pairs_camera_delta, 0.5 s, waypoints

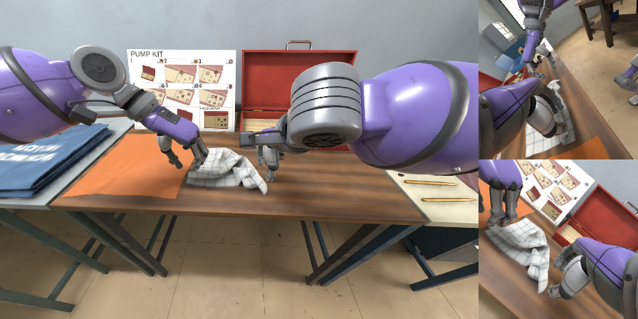R 66 21 381, 0 74 67, -10 -67 74, 39, tips 15 20 125, 24 74 125, 6 74 126, -10 40 66. L -127 12 387, 0 75 66, -100 -1 1, 24, tips 15 -27 124, 23 -67 125, 7 -67 125, -10 -41 66. Base. Head 3 41. Camera 1152, 0 -75 -66

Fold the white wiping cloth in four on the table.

R: position x=-2 y=+39 z=+34 grip=-13 thumb thumb_x=+0 thumb_y=+8 thumb_z=-1 index index_x=+0 index_y=-5 index_z=+0 middle middle_x=+0 middle_y=-6 middle_z=-1 ring ring_x=+0 ring_y=+0 ring_z=+0 | L: position x=-1 y=+30 z=+26 grip=+1 thumb thumb_x=+0 thumb_y=-1 thumb_z=+0 index index_x=+1 index_y=+0 index_z=+0 middle middle_x=+0 middle_y=+0 middle_z=+0 ring ring_x=+0 ring_y=+0 ring_z=+0 | base forward=+0 left=+0 turn_left=+0.0
